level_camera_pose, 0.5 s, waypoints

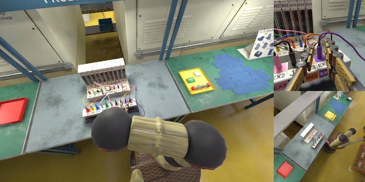R -87 755 349, 9 14 99, 100 -1 -9, 23. Base. Camera 920, 0 85 52, 100 0 0
R478689337509514599600499491023 B500500500

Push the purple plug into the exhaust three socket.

R483677334544534583588501453039 B501499500
